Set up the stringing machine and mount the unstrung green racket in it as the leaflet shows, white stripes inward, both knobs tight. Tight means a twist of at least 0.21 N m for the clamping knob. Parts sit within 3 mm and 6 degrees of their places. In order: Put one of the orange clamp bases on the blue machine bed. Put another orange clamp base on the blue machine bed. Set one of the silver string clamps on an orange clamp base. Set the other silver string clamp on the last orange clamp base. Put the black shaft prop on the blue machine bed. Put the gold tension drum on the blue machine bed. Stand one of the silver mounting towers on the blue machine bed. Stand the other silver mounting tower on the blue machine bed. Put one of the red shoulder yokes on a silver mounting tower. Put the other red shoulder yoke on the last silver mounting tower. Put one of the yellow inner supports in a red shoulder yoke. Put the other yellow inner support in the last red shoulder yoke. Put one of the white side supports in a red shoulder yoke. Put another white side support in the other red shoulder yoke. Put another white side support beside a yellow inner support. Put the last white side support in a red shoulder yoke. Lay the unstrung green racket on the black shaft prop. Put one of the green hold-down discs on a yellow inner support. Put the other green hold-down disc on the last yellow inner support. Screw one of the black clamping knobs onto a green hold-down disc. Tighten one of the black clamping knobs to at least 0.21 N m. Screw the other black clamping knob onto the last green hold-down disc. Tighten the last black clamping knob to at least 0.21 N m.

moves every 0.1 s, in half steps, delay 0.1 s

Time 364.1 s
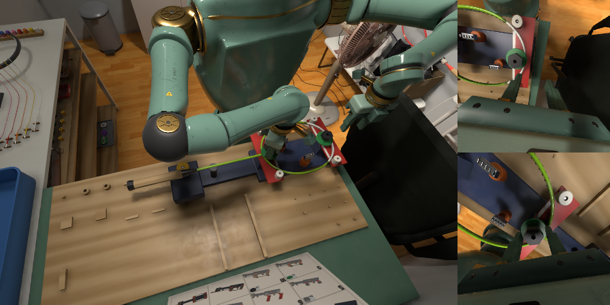C560 R539650341500600501485501401046e476582307 L600635351500600500598500519047e653575400

R500498500499382498500
R500498500502382499500
R500498500502382499500
R500498500500384500500
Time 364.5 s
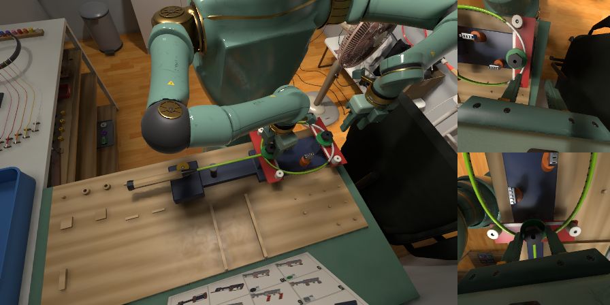C560 R539650341500600501564501423046e477575307 L600635351500600500598500519047e653575400

R498498501500384500500
R500498500502384499500
R500498500501382497500
R501500502499382498500
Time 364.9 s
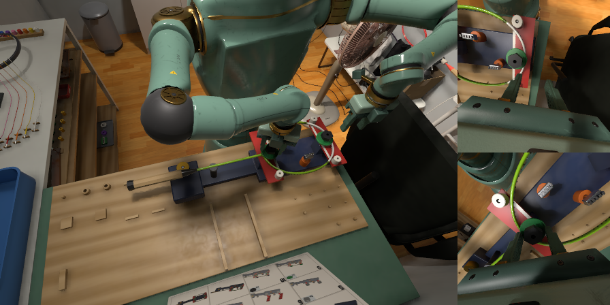C560 R539650341500600501600500497046e478569308 L600635351500600500598500519047e653575400

R499500503500400500500
R500498500500430500500
R500498500500462500460
R500498500500484500460
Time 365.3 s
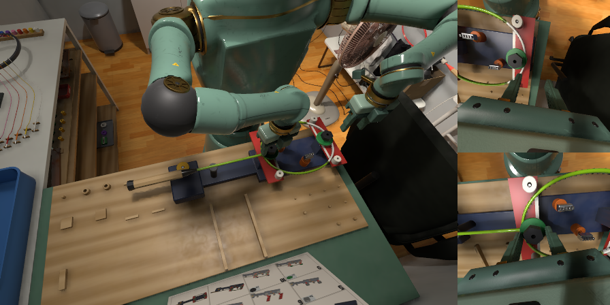C560 R539650341500600501587499549033e480566309 L600635351500600500598500519047e653575400

R500498500500496500467
hold
R500498500500526500500
R500500500500572500500
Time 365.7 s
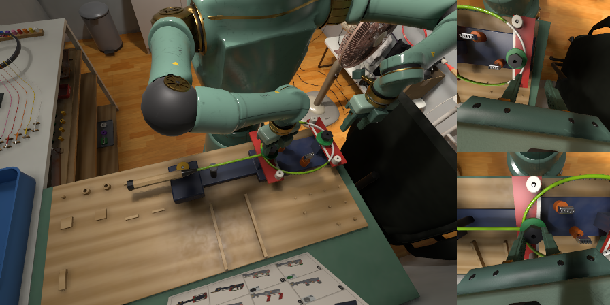C560 R539650341500600501589499546032e479566309 L600635352500600500598500519047e653575400

R500500500500606500500
R500500500500616500500
R501500502501618502500
R501500502501618502500
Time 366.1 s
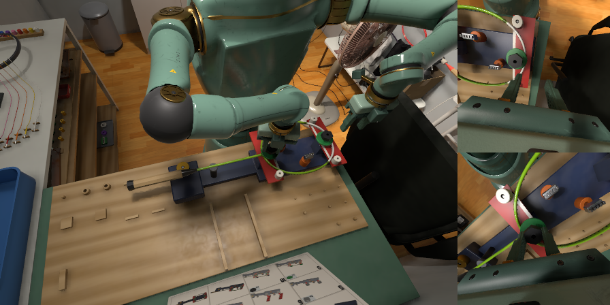C560 R539650341501600501595500468032e478571308 L600635352500600500598500519047e653575400

R501500502501618502500
R501500502501618502500
R501500502501604502500
R501500502501582502500
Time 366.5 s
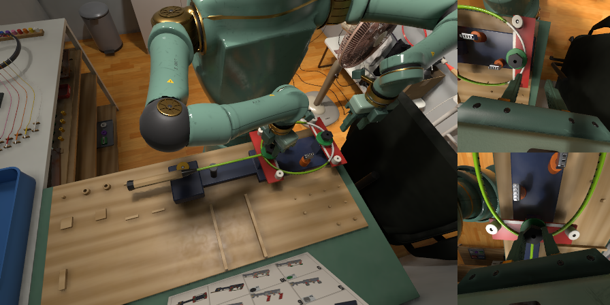C560 R539650341501600501542500409032e476577307 L600635352500600500598500519047e653575400

R501500502501566502500
R502500499501558502500
R502500499501556502500
R502500499500558500500
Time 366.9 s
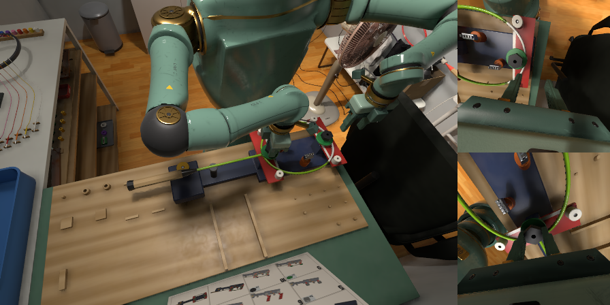C560 R539650341500600501498501400032e476580307 L600635352500600500598500519047e653575400

R502500499500558500500
R502500499500556500500
R502500499500556500500
R502500499501556502500
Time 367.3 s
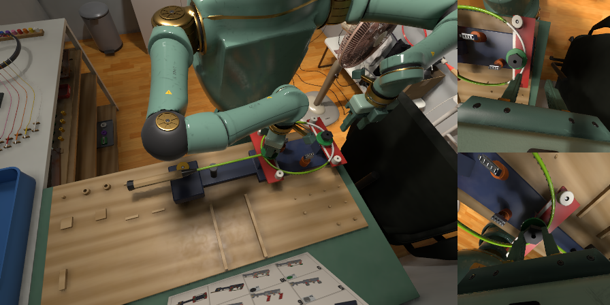C560 R539650341501600501458501409032e475584307 L600635352500600500598500519047e653575400

R500500500501558502500
R500500500500558500500e498526501
R500500500498556501500
R499500498499556503500
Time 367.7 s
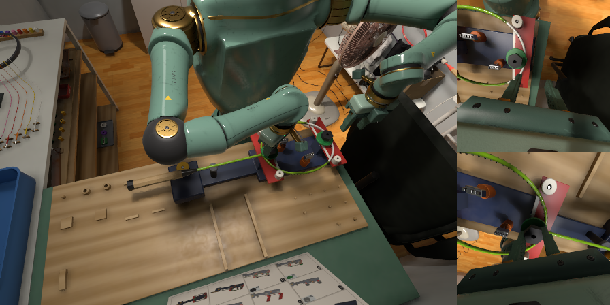C560 R539650341501600501425501434032e474588307 L600635352500600500598500519047e653575400

R499502498499556503500
R499502498499558503500
R499502498499558503500
R499502498499558503500
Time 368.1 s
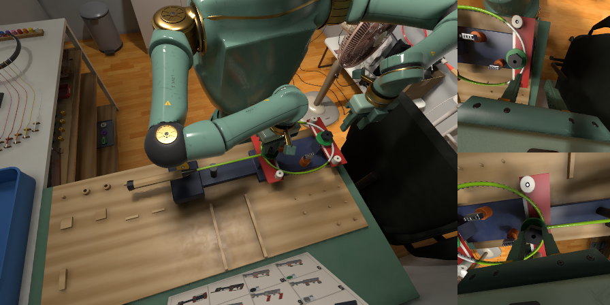C560 R539650341501600501405501470032e474592307 L600635352500600500598500519047e653575400

R499502498499558503500
R497502499499556503500
R497502499499556503500
R497502499499558503500
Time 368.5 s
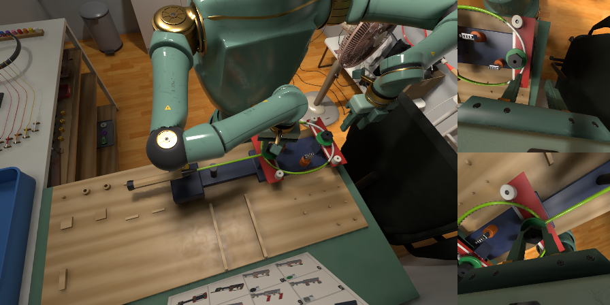C560 R539650341502600501401501511032e473596307 L601635352500600500598500519047e653575400

R497502499500546504500
hold
hold
hold
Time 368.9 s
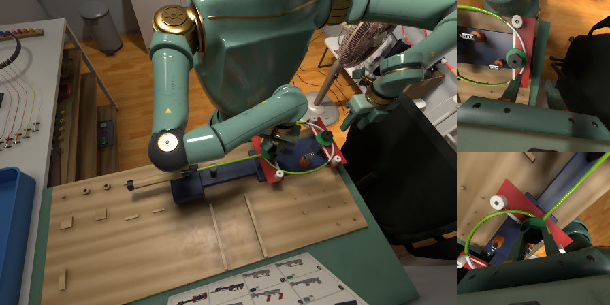C560 R539650341501600501405501531032e473598308 L600635352500600500598500519047e653575400

R500500500500500500500
hold
hold
hold
R500500500500500500500
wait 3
R500500500500500500514
hold
hold
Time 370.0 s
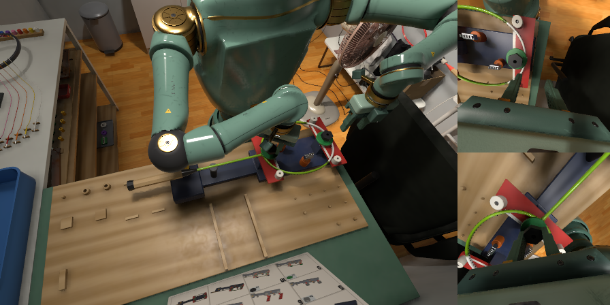C560 R539650341502600501405501531046e473598308 L600635351500600500598500519047e653575400

hold
R498498501501492502500
R497500502501462502500
R497500499500434500500
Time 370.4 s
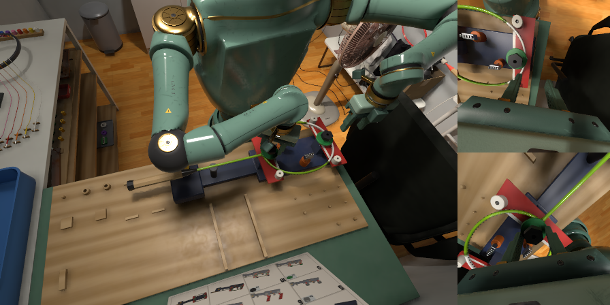C560 R539650341501600501402500521046e474597308 L600635351500600500598500519047e653575400

R497500499500418500500
R498498501500416500500
R500498500500416500500
R500498500502422499500
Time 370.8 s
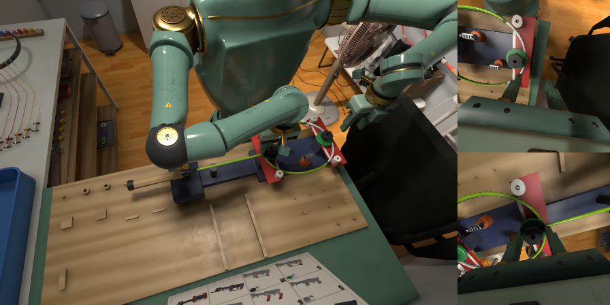C560 R539650341500600501407500462046e474591307 L600635351500600500598500519047e653575400

R500500500502438499500
R500500500500456500460
R501498502499478498460
R498498501500494500467
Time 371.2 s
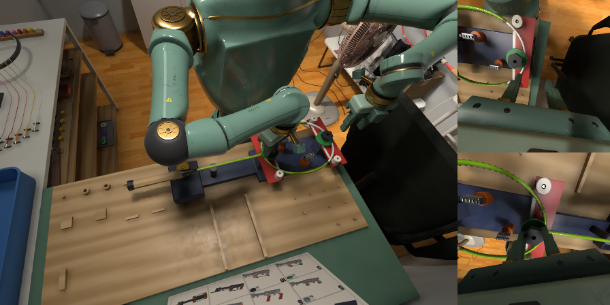C560 R539651341500600501425501433032e475588307 L601635352500600500598500519047e653575400

hold
R498498501500506500500
R498498501500526500500
R498498501500546500500
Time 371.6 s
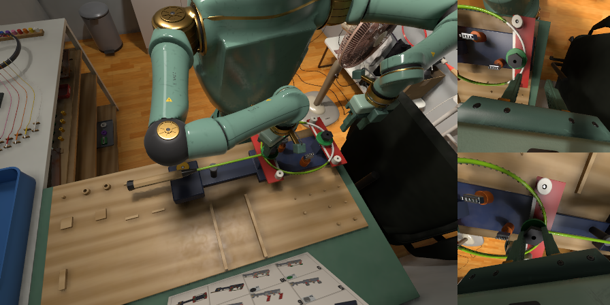C560 R539651341500600501421501439032e474589307 L601635351500600500598500519047e653575400

R498498501500556500500
R498498501500558500500
R497498502500560500500
R497498502498556501500
